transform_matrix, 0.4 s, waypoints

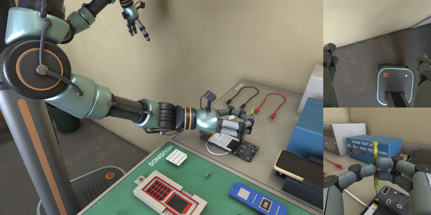R 380 -477 79, 81 -59 0, -59 -81 3, 0, tips 0 -10 130, 12 6 131, -12 6 131. L 440 242 161, 37 0 -93, 0 -100 0, 126, tips 0 75 145, 12 -74 147, -12 -74 147. Base. Camera -75 -741 398, 47 72 -51, 84 -55 0
right matrix: 0.020 -0.587 0.810 0.380 0.022 -0.809 -0.587 -0.477 1.000 0.029 -0.003 0.079; gripper: 0.000; thumb: 0.000 -0.010 0.130; index: 0.012 0.006 0.131; middle: -0.012 0.006 0.131
left matrix: 0.928 0.001 0.372 0.440 -0.001 -1.000 0.003 0.242 0.372 -0.003 -0.928 0.161; gripper: 0.126; thumb: 0.000 0.075 0.145; index: 0.012 -0.074 0.147; middle: -0.012 -0.074 0.147
base: 0.000 0.000 0.000

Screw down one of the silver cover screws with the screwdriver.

right matrix: 0.024 -0.838 0.545 0.378 0.011 -0.545 -0.839 -0.477 1.000 0.027 -0.004 0.079; thumb: 0.000 0.007 0.120; index: 0.012 -0.012 0.117; middle: -0.012 -0.012 0.114
left matrix: 0.928 0.000 0.371 0.440 -0.001 -1.000 0.003 0.242 0.371 -0.004 -0.928 0.161
